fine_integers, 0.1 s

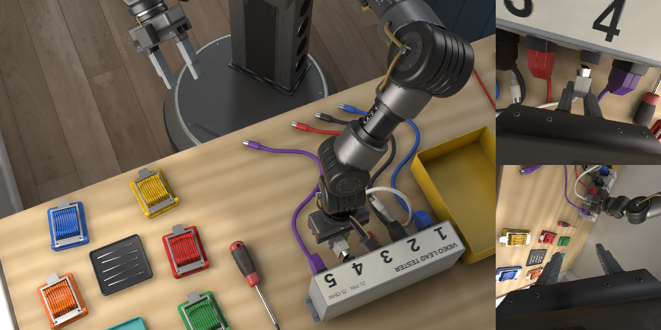R 434 121 326, 36 70 -61, -24 71 67, 64. L 480 490 57, 6 8 -99, 80 -60 0, 19. Camera 974 600 1417, -37 -23 -90, -50 86 -2
43393,12107,32587,-1139,24780,10554,6402,48027,49007,5674,-27672,-13860,-1396,1931

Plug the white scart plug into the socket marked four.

43393,12141,32585,-1140,24782,10549,6402,48085,49137,5646,-27682,-13670,-1561,4
